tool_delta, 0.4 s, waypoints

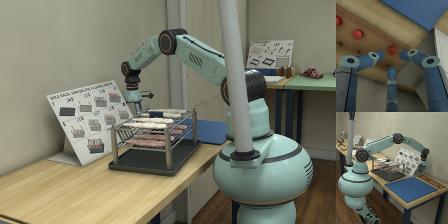R -184 431 1723, 0 100 -1, -52 -1 -86, 31, tips 0 -24 147, 20 11 147, -21 12 147. Base. Camera 495, -1 23 97, 100 4 0

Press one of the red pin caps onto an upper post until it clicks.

R501500511500500500501t500500500i500500500m500500500 B500500500
